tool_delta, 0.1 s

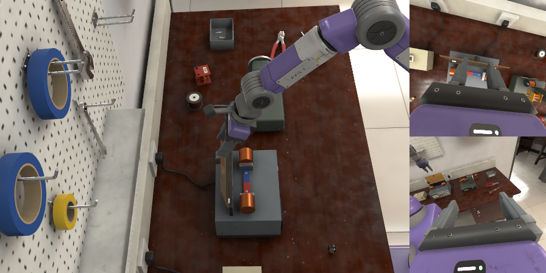R 804 927 1194, -92 33 22, 23 -2 97, 94. L -36 1106 830, -41 91 1, 2 0 100, 42. Camera 1408, -6 79 61, 100 8 0

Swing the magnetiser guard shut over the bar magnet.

R500500500 L504500515
